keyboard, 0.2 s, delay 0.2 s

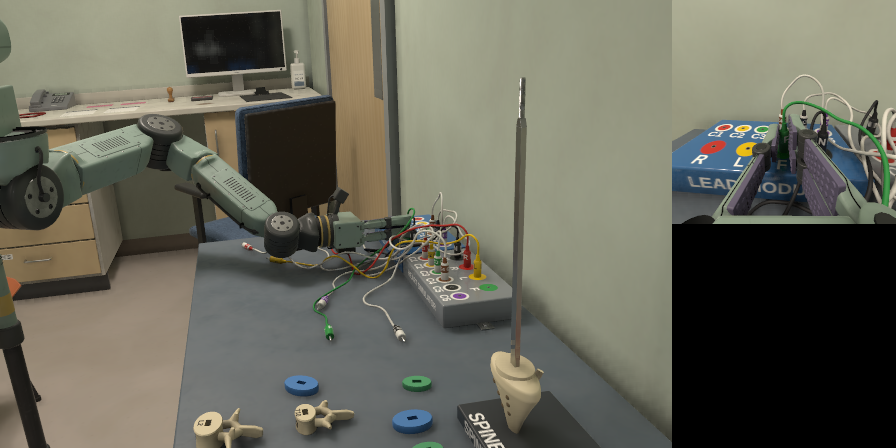R 109 393 1218, 97 5 23, 23 -1 -97, 11. Base. Camera 1221, -2 30 95, 100 6 0

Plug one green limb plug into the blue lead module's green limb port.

> x11
